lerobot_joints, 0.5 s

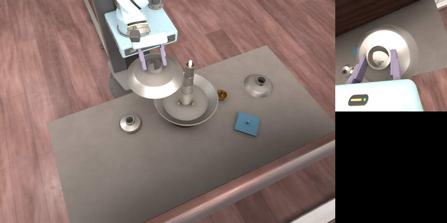R joints -7 12 -24 101 -148 -27 -18, 619 -117 412, 72 -10 -69, -15 -99 0, 51. Torso joints 449. Base. Camera 1092 -260 991, -45 21 -87, 41 91 1
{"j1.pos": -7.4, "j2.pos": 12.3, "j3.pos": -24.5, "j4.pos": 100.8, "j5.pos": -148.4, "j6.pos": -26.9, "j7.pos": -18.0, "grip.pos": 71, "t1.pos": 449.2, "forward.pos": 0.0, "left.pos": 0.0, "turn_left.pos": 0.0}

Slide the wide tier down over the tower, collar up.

{"j1.pos": -25.1, "j2.pos": 9.3, "j3.pos": -30.7, "j4.pos": 103.2, "j5.pos": -163.7, "j6.pos": -25.8, "j7.pos": 1.2, "grip.pos": 54, "t1.pos": 449.3, "forward.pos": 0.0, "left.pos": 0.0, "turn_left.pos": 0.0}
